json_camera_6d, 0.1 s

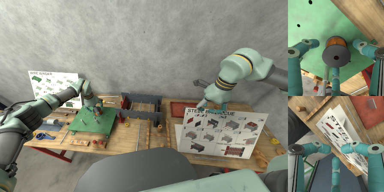R 297 65 483, 0 69 72, 95 -22 21, 24, tips 0 -20 132, 17 10 133, -17 10 132. L -351 107 744, 0 70 72, 43 -65 63, 80, tips 0 48 146, 42 -24 147, -41 -24 147. Base. Camera 1521, 0 -69 -72
{"right": {"position": [0.297, 0.065, 0.483], "rotation": [-0.306, -0.690, 0.656, 0.952, -0.220, 0.213], "gripper": 0.024, "thumb": [0.000, -0.020, 0.132], "index": [0.017, 0.010, 0.133], "middle": [-0.017, 0.010, 0.132]}, "left": {"position": [-0.351, 0.107, 0.744], "rotation": [-0.904, -0.306, 0.298, 0.427, -0.650, 0.629], "gripper": 0.080, "thumb": [0.000, 0.048, 0.146], "index": [0.042, -0.024, 0.147], "middle": [-0.041, -0.024, 0.147]}, "base": [0.000, 0.000, 0.000]}

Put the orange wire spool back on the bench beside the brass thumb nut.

{"right": {"position": [0.297, 0.065, 0.483], "rotation": [-0.306, -0.689, 0.657, 0.952, -0.220, 0.213], "gripper": 0.024, "thumb": [0.000, -0.020, 0.132], "index": [0.018, 0.010, 0.132], "middle": [-0.018, 0.011, 0.132]}, "left": {"position": [-0.351, 0.107, 0.744], "rotation": [-0.904, -0.307, 0.297, 0.427, -0.651, 0.627], "gripper": 0.071, "thumb": [0.000, 0.043, 0.146], "index": [0.038, -0.022, 0.147], "middle": [-0.037, -0.021, 0.147]}, "base": [0.000, 0.000, 0.000]}
